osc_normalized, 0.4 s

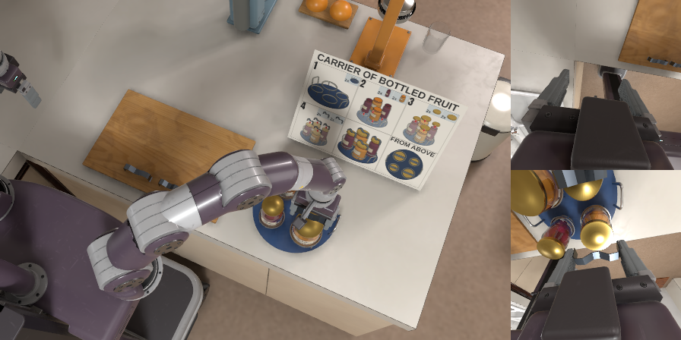R 373 -491 1080, -13 1 -99, -1 -100 -1, 81. L 333 302 1183, 0 0 -100, 0 -100 0, 94. Base. Camera -11 -515 2330, 33 15 -93, 41 -91 0

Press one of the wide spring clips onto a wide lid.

[0.001, -0.017, -0.014, 0.000, 0.000, 0.000, -0.51, -0.001, 0.003, 0.000, 0.000, 0.000, 0.000, -1.00, 0.000, 0.000, 0.000]
